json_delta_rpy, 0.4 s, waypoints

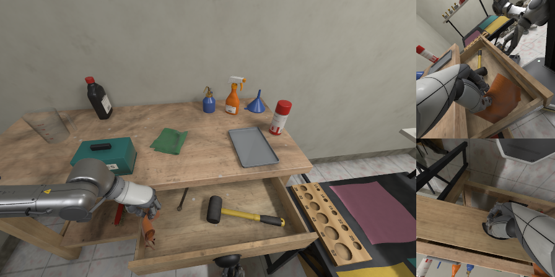R 256 -138 73, 91 -36 20, 27 17 -95, 0, tips 28 90 107, 25 101 115, 5 91 120, -14 85 114. L 412 160 164, 0 5 -100, 2 100 5, 2, tips 17 -43 133, 25 -61 135, 7 -61 134, -11 -47 60. Base. Head -8 42. Camera 139 -10 735, 73 -10 -67, -14 -99 0

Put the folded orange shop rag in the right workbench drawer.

{"right": {"position": {"x": -6.2, "y": 0.9, "z": 1.1}, "rotation": {"roll": 0.7, "pitch": 1.1, "yaw": 1.4}, "thumb": {"thumb_x": 0.0, "thumb_y": 0.0, "thumb_z": -1.0}, "index": {"index_x": -0.8, "index_y": -6.2, "index_z": -0.4}, "middle": {"middle_x": 0.8, "middle_y": -0.9, "middle_z": -1.0}, "ring": {"ring_x": 1.1, "ring_y": -10.9, "ring_z": -4.9}}, "left": {"position": {"x": -1.1, "y": -6.5, "z": -13.6}, "rotation": {"roll": 0.0, "pitch": -0.1, "yaw": 0.0}, "grip": 0.00, "thumb": {"thumb_x": 1.0, "thumb_y": -12.9, "thumb_z": -4.9}, "index": {"index_x": -1.6, "index_y": 7.1, "index_z": -2.4}, "middle": {"middle_x": -0.6, "middle_y": 6.5, "middle_z": -3.0}, "ring": {"ring_x": 0.0, "ring_y": 0.6, "ring_z": -0.1}}, "base": {"forward": 0.1, "left": 0.2, "turn_left": 0.0}}
